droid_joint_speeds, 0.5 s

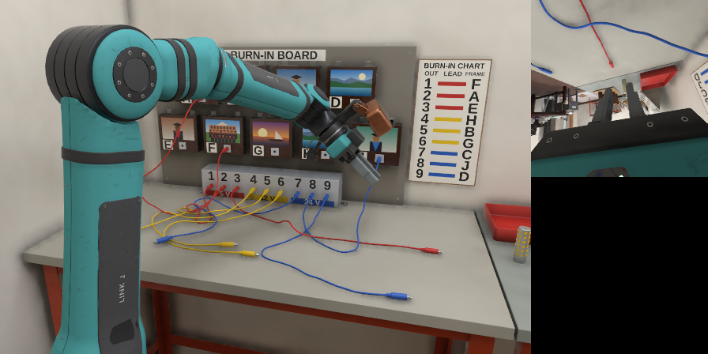R joints 10 3 104 -48 68 93, 679 -262 956, 5 -71 -70, 100 7 0, 24. Camera -325 -465 1277, 86 41 -30, 43 -90 -1

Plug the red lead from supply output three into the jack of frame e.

[0.30, 0.09, 0.11, -0.09, -0.34, -0.03, 0.79]
